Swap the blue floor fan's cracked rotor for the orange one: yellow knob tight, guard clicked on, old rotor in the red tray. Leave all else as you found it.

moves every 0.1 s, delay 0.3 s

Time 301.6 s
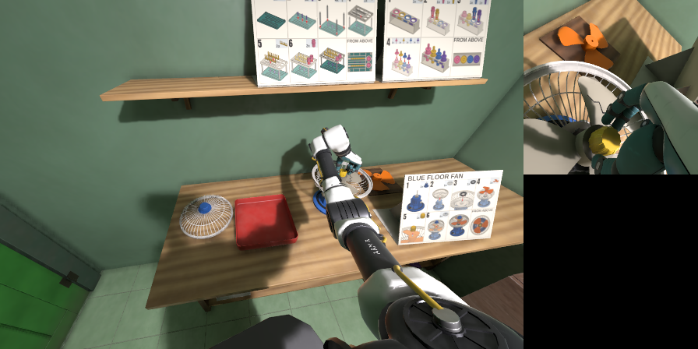C540 R591625404500600501598500521036t515522624i524572625m506572625r490540566l478539560e554596320

R498498498500516500500t500505500i500492500m500495500
R498497498500509500500i500491500
R499497497500503500500t500501500i500496500m500495500
Rt501504499m500498499
Rt502519495i499492498m500492497r500500498l501500498
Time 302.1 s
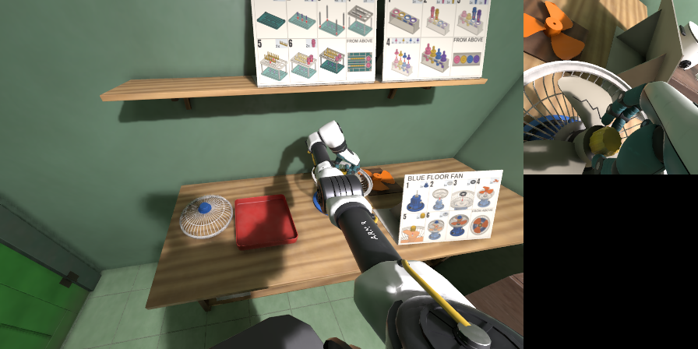C540 R591625404500600500599500488033t515522624i524570625m506571625r490540566l478539560e547580327

Rt503533488i498485495m499487494r500500497
Rt503530490i498487496m499488495r500500497l501500497
R500497496500498500500t503533487i497485495m499486494r500500497
R500497496500492500500t504536485i497483494m500484493r500500497l501500497
R500497496500486500500r500500497
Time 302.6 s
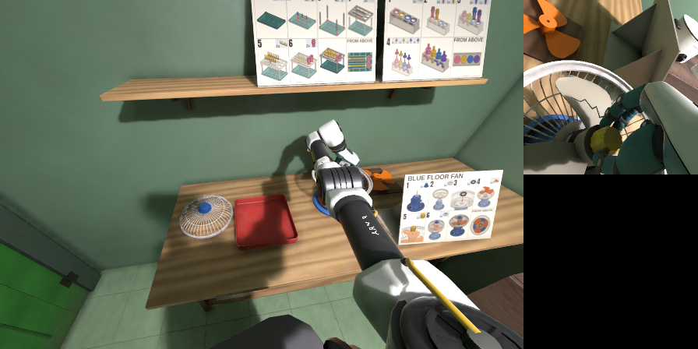C540 R591625404500600500599500485025t515526624i524565625m506566625r490540564l479539558e546576328

R500497496500483500500t503535485r500500497l500500498
R500497496500483500500t502532487i498484495m500485494r500501497l500500498
R501497496500483500500t500530489i498486495m500487495l500501498
R500497496500482499500t499527490m499488495r500501498l500501498
R501497497500475499500t499525491i497488496m499489496r500501498
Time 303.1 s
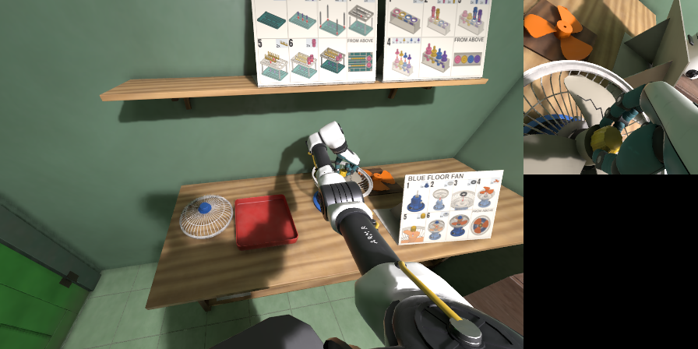C540 R591625404500600500600500502023t517527624i524565625m506566625r490540560l479539554e549588324

R501497497500463500500t499523492i497489496m500490496l500501499
R501497497500452500500t499522493i498489497r499501499
R502497497500446500500t499524492r499502499l500501499
R501497497500444500500t499526491i498487496m499489496
R501497497500443500500i498486496m499489496
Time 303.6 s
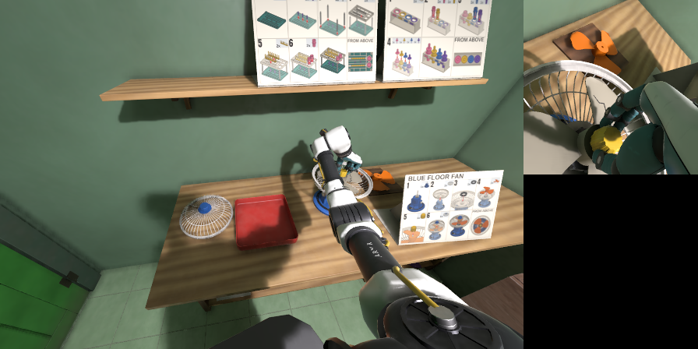C540 R591625403500600500590500543024t517527624i524566625m506566625r490542556l478541552e559600315

R501497498500445500500t499527490
R501497498501450501500i497485495m500488495
R501497498501454501500t498527490i497485495
R500497498501458500500
R501497498500460500500
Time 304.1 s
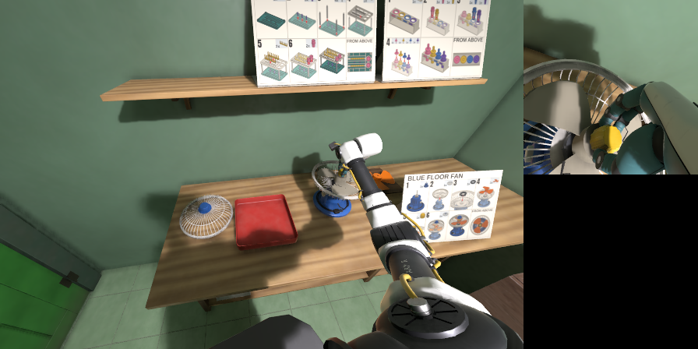C539 R590625404501600499516501599024t517527624i525566625m506566625r490543556l478542551e583601303

R502497498500463500500
R501497498500472500500
R500497498501485500500t499525491
Rt499512497i499493498m500494498
Rt501500500i500501500m500501500
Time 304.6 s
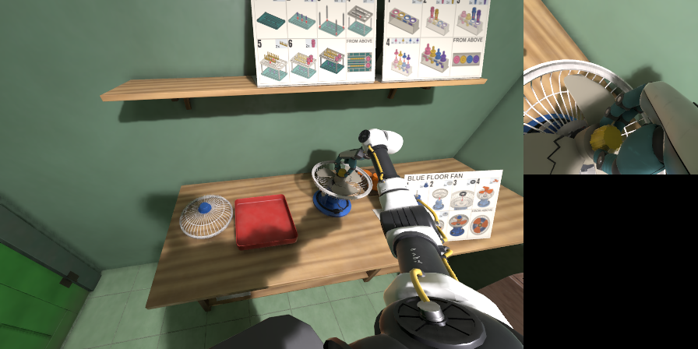C539 R591625404500600500445500584024t516527624i524566625m506566625r490543556l478542551e584590309

R501497498500509500500t500498500i500502500m500502500
R501498498500523500500t499496500i500504500m500504500
R500498498500533500500t499496500i500504500m500504500
R498497497500538500500
R497497498500540500500m500501500
